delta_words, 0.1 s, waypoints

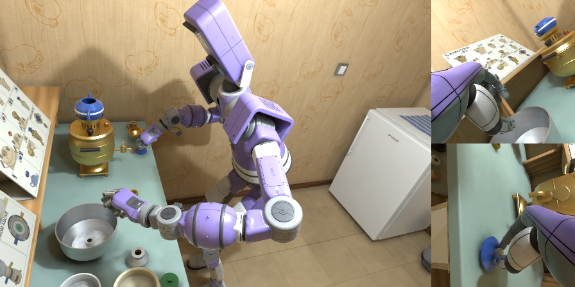R -223 877 1178, -48 84 26, -48 0 -88, 3, tips 15 33 124, 16 59 125, 7 44 68, -10 40 60. L -197 708 630, -58 77 28, 69 64 -34, 34, tips 15 -23 124, 24 -71 125, 6 -71 125, -10 -40 66. Base. Camera 909, 9 56 83, 99 -16 0

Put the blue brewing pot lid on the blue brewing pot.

R up 3 tipaway 0 close 3t501510497i501490497m500500498r500501498 L away 1 tipaway 0 close 1t500500500i500500500m500499500r500500500 B500500500
